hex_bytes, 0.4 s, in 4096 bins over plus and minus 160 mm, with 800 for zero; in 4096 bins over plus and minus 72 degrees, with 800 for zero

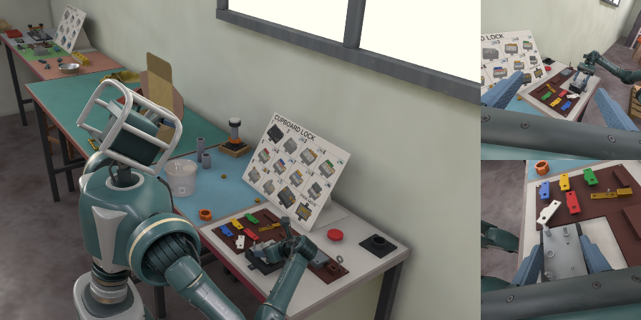R 102 971 1181, -48 57 67, 81 0 58, 57. L -231 700 1466, 91 16 -37, -39 12 -91, 110. Base. Camera 1024, 1 48 88, 100 -2 0

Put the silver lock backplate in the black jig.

7927FD84C80080080084A800800800800800800000800800800
